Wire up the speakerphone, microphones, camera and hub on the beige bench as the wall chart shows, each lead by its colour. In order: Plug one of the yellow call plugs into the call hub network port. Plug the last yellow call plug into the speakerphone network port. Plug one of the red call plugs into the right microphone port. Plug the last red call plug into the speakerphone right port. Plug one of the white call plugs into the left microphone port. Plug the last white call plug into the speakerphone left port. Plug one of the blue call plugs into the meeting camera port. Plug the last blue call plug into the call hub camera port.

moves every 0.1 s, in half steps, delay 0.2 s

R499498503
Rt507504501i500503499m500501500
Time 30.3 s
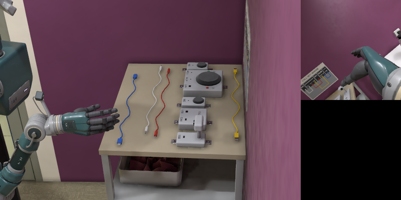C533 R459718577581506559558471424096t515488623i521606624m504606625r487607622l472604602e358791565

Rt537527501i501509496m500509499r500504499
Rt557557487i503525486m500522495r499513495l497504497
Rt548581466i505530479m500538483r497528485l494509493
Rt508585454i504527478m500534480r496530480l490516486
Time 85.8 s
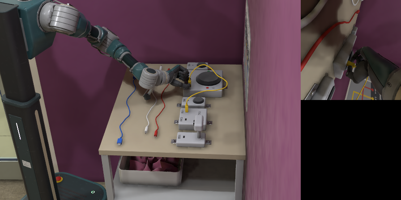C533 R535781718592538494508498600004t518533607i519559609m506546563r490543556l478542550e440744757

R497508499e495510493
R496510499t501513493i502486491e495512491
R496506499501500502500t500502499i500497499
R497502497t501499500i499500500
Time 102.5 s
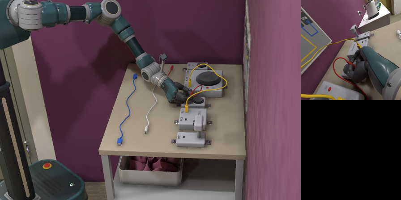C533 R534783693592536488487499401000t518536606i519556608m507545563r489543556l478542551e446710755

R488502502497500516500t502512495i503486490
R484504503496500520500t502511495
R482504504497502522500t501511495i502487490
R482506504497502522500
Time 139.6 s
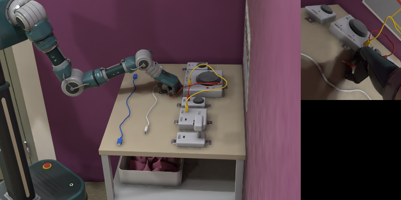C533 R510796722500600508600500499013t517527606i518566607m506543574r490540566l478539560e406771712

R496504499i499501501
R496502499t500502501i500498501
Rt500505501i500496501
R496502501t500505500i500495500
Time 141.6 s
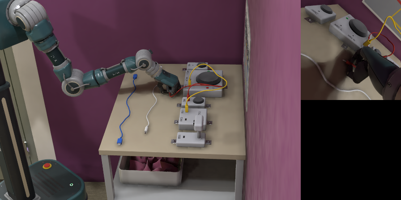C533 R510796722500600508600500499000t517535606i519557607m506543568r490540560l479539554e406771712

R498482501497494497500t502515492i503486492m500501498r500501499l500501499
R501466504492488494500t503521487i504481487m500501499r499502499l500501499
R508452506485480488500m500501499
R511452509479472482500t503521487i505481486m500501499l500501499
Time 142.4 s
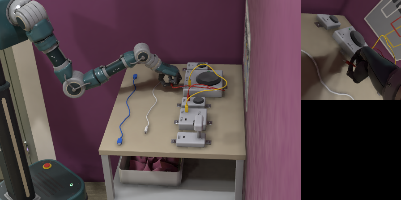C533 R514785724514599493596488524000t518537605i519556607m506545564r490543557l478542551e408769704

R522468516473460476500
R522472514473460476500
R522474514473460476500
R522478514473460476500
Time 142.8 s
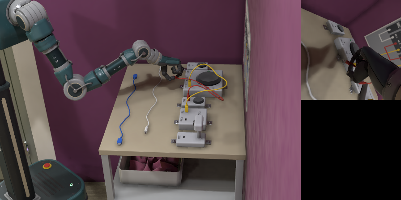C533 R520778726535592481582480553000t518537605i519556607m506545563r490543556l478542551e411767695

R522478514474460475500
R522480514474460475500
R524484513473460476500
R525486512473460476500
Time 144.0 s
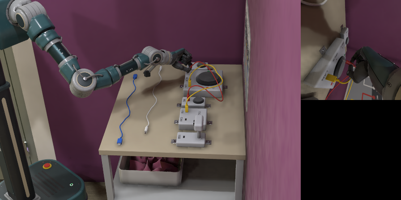C533 R537773733585552489514499599000t518537605i519556607m506545563r490543556l478542551e426746670

hold
hold
hold
hold
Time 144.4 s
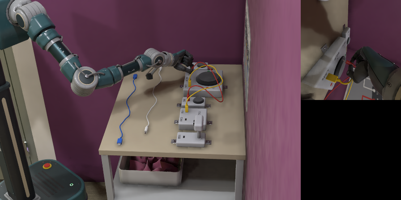C533 R538773733585551490512500599000t518537605i519556607m506545563r490543556l478542551e426745669

R494500502
hold
hold
hold
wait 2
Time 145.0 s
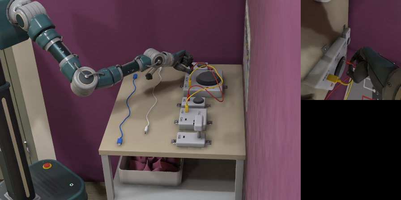C533 R537774733585552490512500599000t518537605i519556607m506545563r490543556l478542551e426745670

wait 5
R500500500500500494500
R500504500501500485500
R500508500503500478500
R497506499504500475500
R497506499503500478500
R498506501502500480500
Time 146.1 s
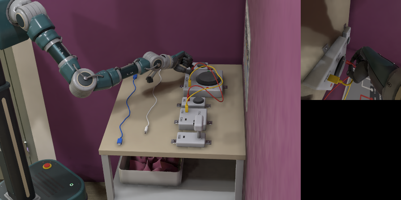C533 R538774733590542490512497599000t518537605i519556607m506545563r490543556l478542551e423749671

R499506503
R496508501500500494500
R496508501
R496510499
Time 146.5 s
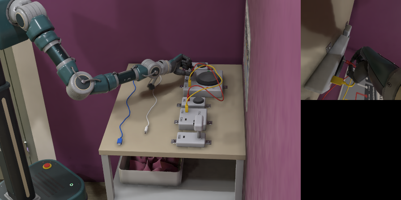C533 R539776733594532491512495599000t518537605i519556607m506545563r490543556l478542551e421751672

R496506501
R496506499
hold
hold
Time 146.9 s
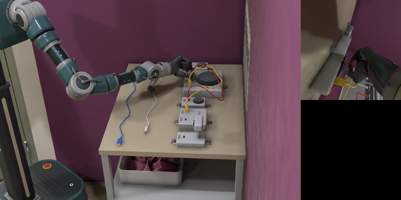C533 R539778733595531491512494599000t517537605i519556607m506545563r490543556l478542551e421751672

hold
Rt503517490i504482488
R496502499501500502500t503515492i504484490
R492504501501500504500t502514493i503485491
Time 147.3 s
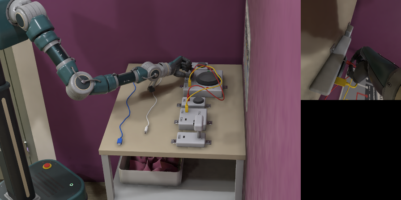C533 R539778733595531491512494599000t517537605i519556607m506545563r490543556l478542551e421751672

R490506501501500508500t502513494i503486492
R488508502501498510500t502512494i503487492
R487508500501498510500
R487508498501500510500
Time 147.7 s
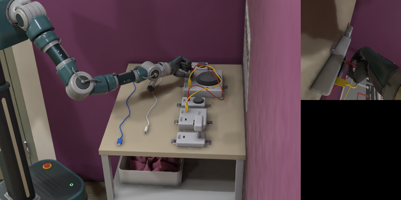C533 R538778734593534491512494599000t516536606i518556608m506545563r490543556l478542551e421750671

R487510500501500510500t503511495
Ri503488492
R493508498499500504500
hold
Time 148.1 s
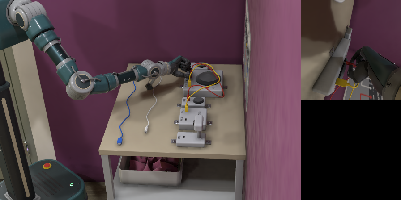C533 R536779734591540492511493599000t516536606i518556608m506545563r490543556l478542551e422749670

R494504500
hold
hold
hold
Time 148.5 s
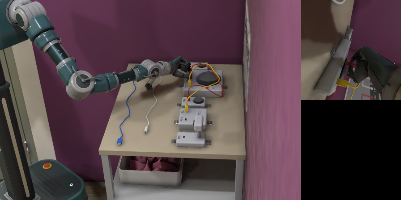C533 R536779734591541492512493599000t516536606i519556608m506545563r490543556l478542551e422749670

R494510500504500501500t503513492i503486491
R491516499508500499500t504520487i504481486
R491520499508500499500t505521487i505480486
R491524499509500501500i504480485
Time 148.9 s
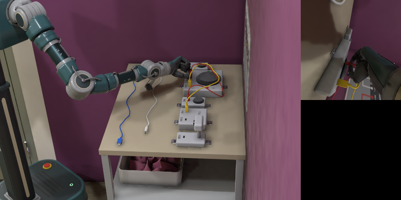C533 R536780734591541493512491599000t516536606i519556608m506545563r490543556l478542551e422749670

R493528498509500501500i505480485
R493530498507500502500
R491530499505500502500
hold
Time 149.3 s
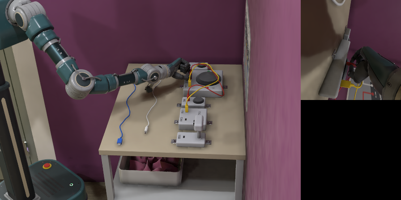C533 R536782733592539496511483598000t514537606i519556608m506545563r490543556l478542551e423747668

hold
R492514503489500504500
R494508502483500506500
R494500502482500504500e491518511
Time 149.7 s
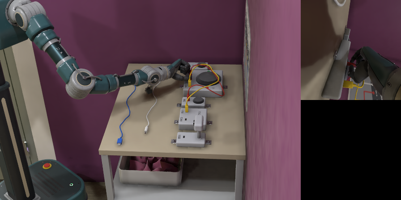C533 R536782733592540496511484598000t514537606i519556608m506545563r490543556l478542551e423747668

R494496502484500503500
R494496500e496508508
R494496500496500501500e499502503
Re500498500
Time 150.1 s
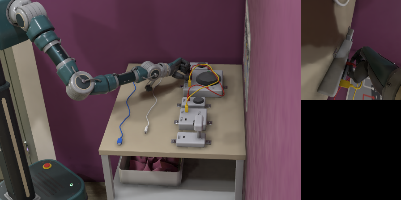C533 R536781734591541492512494599000t516536606i519556608m506545563r490543556l478542551e421750670

hold
hold
R494506500
R494510500t504517490i503484490
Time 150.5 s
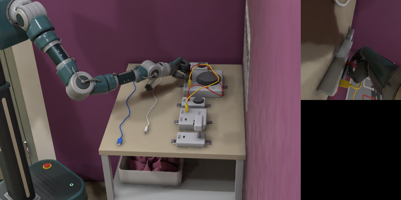C533 R536781734591541492512494599000t516536606i519556608m506545563r490543556l478542551e421751671

R494508500t502506497i501494497
R494504500t500499500i499500500
Ri500501500
Rt501498500i500501500
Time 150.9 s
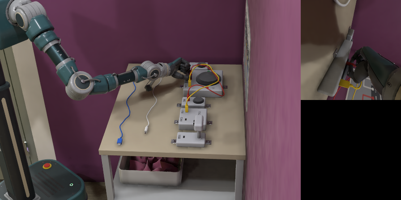C533 R536781734591541492512494599001t516535606i518557608m506545563r490543556l478542551e421750671

Rt501498500i500502499
Rt500494501i499506499m500500502r500499501l500499501
Rt500494501i499507499m500499506r500498504l500500503
Rt501497500m500500506r500499503l501498505
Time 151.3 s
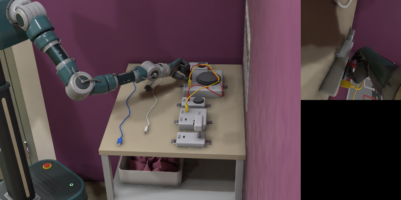C533 R536782734591542492512494599006t517532606i518561608m506545563r490542557l478541551e421751671

R498494501i500501500m500500506r500499507l500499503
Rm500500505l501498503
Rm500499504l501499503
Rm500500502r500500502
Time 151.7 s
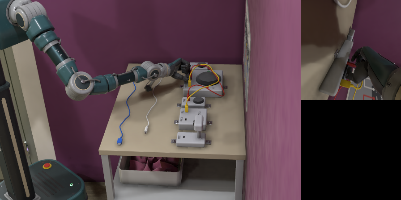C533 R536782733591541492512494599011t517529606i518565607m506544571r490540564l478540556e421750671

Rm500500501l500500502
Rm500500501r500500501
R487494505501502502500
R472488510504504505500
R460484518510512511500
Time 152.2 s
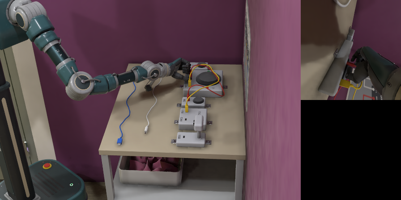C533 R536782733591542492512494599010t517529606i518565607m506543574r490540566l478539559e421750671

R455482524517520518500
R454482533521528524500t500497500i500503500
R456486538522532528500
R459488542525534529500
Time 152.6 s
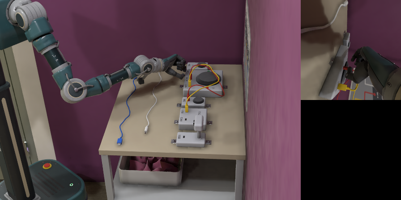C533 R528779737585551487522487597010t517529606i518565607m506543574r490540566l478539559e412760678

R463490545526534531500
R465490546526534531500
R465492546525534529500e494508593
R468494547525532529500e503500563
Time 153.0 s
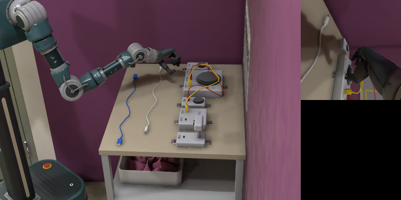C533 R519777747565574480551478583015t517526606i518568607m506544574r490540566l478539559e404771706

R470494547525532529500e514494542
R471496546525532529500e521492531
R471500546525532529500e521490524
R473502543525534529500e524488521
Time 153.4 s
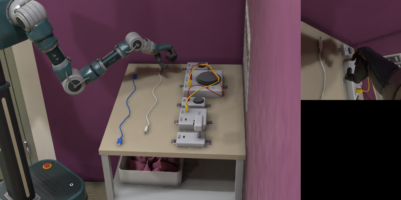C533 R512777755545587481571478567015t518526606i518568607m506544574r490540566l478539559e405771715

R473502543525534529500e526488519
R475506543526532531500e526488514
R476510540526532531500e525486510
R478516535524530528500e521488505
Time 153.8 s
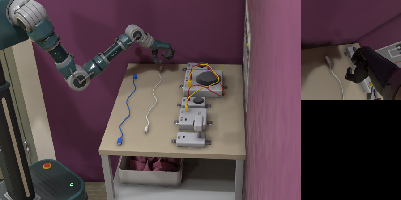C533 R505779766519598492590487542015t518526606i518568607m506544574r490540566l478539559e410769721

R482518527520526523500e517492500
R488520519517520518500e511496501
R491522511510512511500
R494518506504506505500
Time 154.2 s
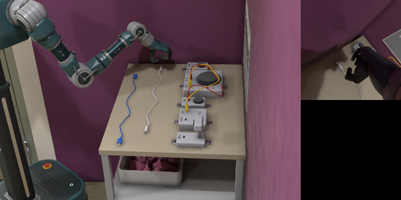C533 R502782772502600503597497525015t518526606i518568607m506544574r490540566l478539559e413767722

hold
R498500501
hold
hold
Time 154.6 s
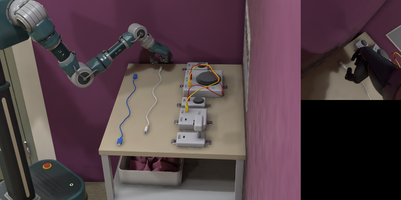C533 R501785773499600506598500520015t518526606i518568607m506544574r490540566l478539559e413767722

hold
R497498499502500499500
R497500499
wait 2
R498498501
hold
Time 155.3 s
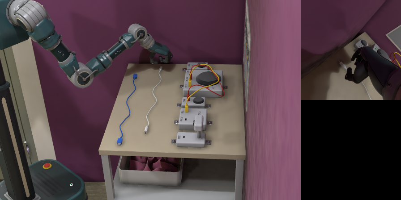C533 R501786773499600507598500520015t518526606i518568607m506544574r490540566l478539559e412767722

R498500501
R497508503
R494520508
R494532513500498500500e502500487
R496538512500496500500e508500474
R498536505e505500477
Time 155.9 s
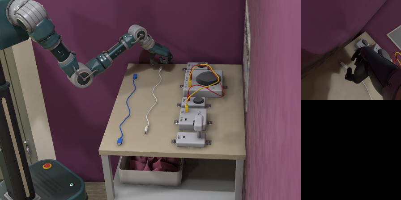C533 R501788774499600507598500521015t518526606i518568607m506544574r490540566l478539559e412768722

R497530503
R496518501
R496512501
hold
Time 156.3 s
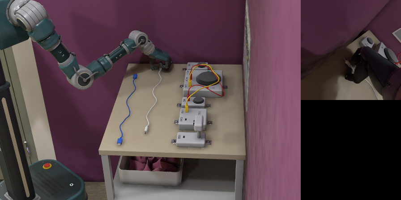C533 R501795776498600507598500522015t518526606i518568607m506544574r490540566l478539559e412768719

R498504501
Ri499500501
hold
hold
R497502499i499501501
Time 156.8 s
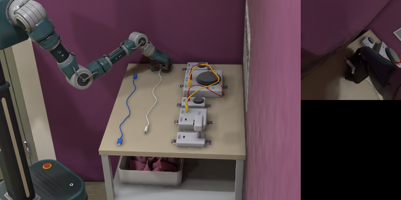C533 R501796776499600507598500522014t517526606i517567607m506544574r490540566l478539559e412768719

R497500499t500502501i500498501
Rt500505501i500496501
Rt500505500i500495500
Ri501495500
Rt500502500i501495500
Rt500502500i500495500
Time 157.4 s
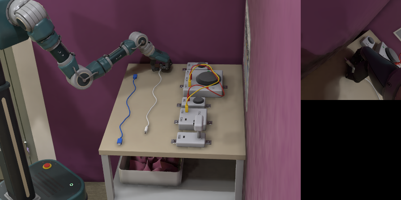C533 R501796776498600507598500522007t517531606i518562608m506543574r490540566l478539559e412768719

Rt500502500i500495500
Rt500503500i500495500
Rt500500499i500499499
Rt501503498i501498498m500500498r500500498l501501498
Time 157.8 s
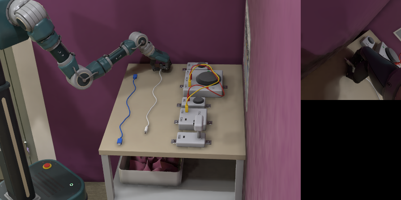C533 R501796776499600507598500522003t517532607i518557608m506543574r490540566l478539559e412768719

Rt501505497i501496497m500500497r500500497
Rm500500497r500500497l501500497
Rt501505498i501494498m500500497r500500497l500500498
Rm500500497r500500497l500500498
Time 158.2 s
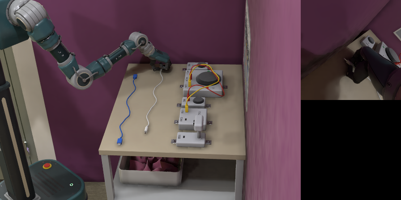C533 R501796776498600507598500522001t518534605i519557607m506544571r490540563l479540557e412768719

Rm500500497r500500497l500501498
R497496499499498498500t500507497i501492497m500500497r500500497l501501498
R500482500497496497500t501514493i502487492m500500497l500501498
R504466501493492492500t503520488i504481487m500500497r500501498l500501498
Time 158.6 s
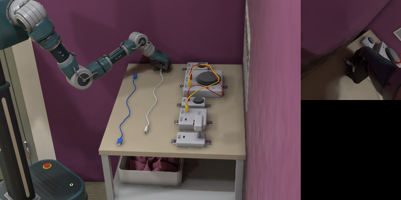C533 R501796776499600507597500522001t518534606i519556607m506544567r490540560l479540554e412768719

R513454500488482485500r500501498
R521454499483474481500t504521488i504481487m500501498l500501498
R528456497480470477500r500501498
R533460497476468474500
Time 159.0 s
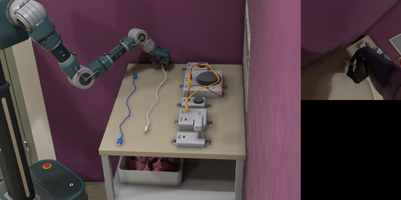C533 R504789775508600499594493534000t517536605i519555607m506544564r490541558l478542552e416766716

R535464496476466472500
R535468498476466472500m500500499r499502499
R537472498476466474500
R537476498476466474500
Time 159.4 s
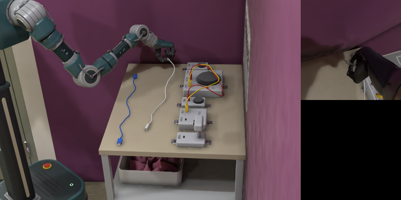C533 R512781774528595486581484557000t517536605i519555607m506545563r490542556l478542551e422762711

R537478496478466472500
R537480496478466472500
R539482495476466472500
R539482497476466474500
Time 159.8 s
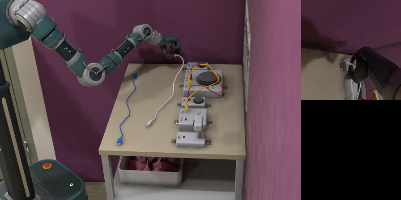C533 R521777773550585480561482577000t517536605i519556607m506545563r490543556l478542551e428757705

R539486497476466474500
R539488495476466474500
R539494495478466472500
R539498495478468474500
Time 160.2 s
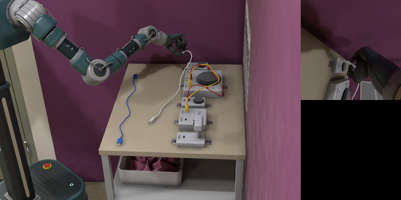C533 R531774773569570481538488592000t517536605i519556607m506545563r490543556l478542551e435751699

R535506496480472477500
R530508496483476481500
R522514497489482487500
R516514497494490494500
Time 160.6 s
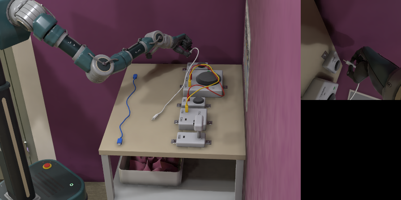C533 R539774772583555487517498599000t517536605i519556607m506545563r490543556l478542551e439745695

R506510500497496497500
hold
hold
hold
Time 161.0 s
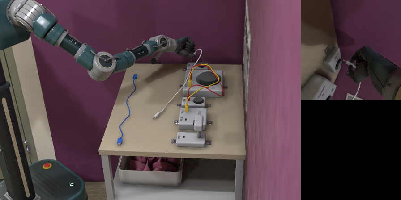C533 R542776772585551489512500599000t517536605i519556607m506545563r490543556l478542551e441743695

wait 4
R501504497499500492500
R506510498499498484500
R504516499499498479500i505480485
R500514500500498481500
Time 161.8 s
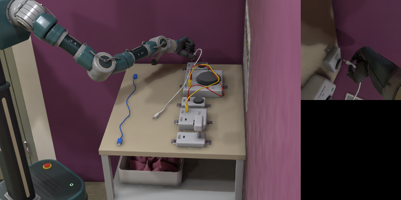C533 R543777772588547489512500599000t517536605i519556607m506545563r490543556l478542551e439745696

R497516499498500488500
R497512499
R496510501
R496510499
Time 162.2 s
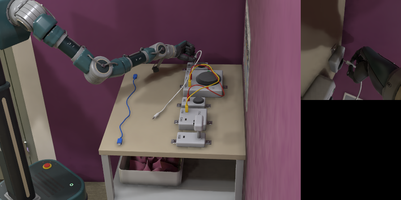C533 R544780772592539490511500599000t517536605i519555607m506545563r490543556l478542551e436750699

R496508499
R496506499t505520489
hold
hold
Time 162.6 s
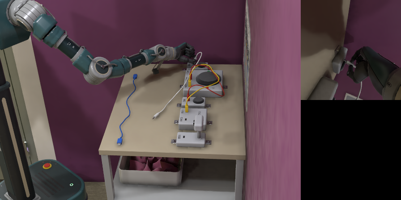C533 R544782771592538490511500599000t517536605i519555607m506545563r490543556l478542551e435750699

Rt504517491i504482488
Rt504515492i504484489
R492504501t504514493i503485490
R490506501503500501500t504513494i503486491
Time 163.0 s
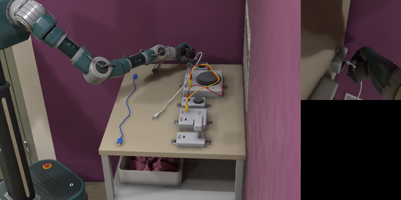C533 R544782771592539490511500599000t517536606i519555608m506545563r490543556l478542551e435750699

R485508501503500503500t504512494i503487491
R485508501503500503500t504512495
R484510501503500503500t504511495i503488492
R485510501
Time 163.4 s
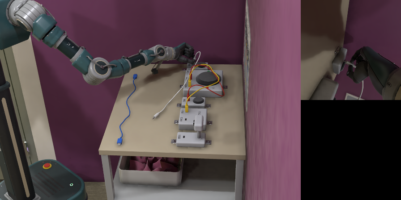C533 R542782772591540490512498599000t517535606i519555608m506545563r490543556l478542551e435751699

R487510500501500502500
hold
hold
hold
